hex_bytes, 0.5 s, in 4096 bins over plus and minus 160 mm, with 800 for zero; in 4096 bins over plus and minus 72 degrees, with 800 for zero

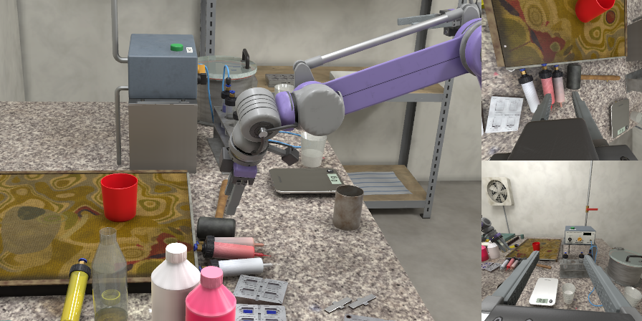R 438 364 1739, -98 11 -18, -17 9 98, 80. L 6 608 1209, -17 89 42, -7 -44 90, 36. Camera 755, 2 40 92, 100 -4 0

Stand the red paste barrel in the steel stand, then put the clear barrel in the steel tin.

8008008008008008000007DD5F8AB677481A80C8BF
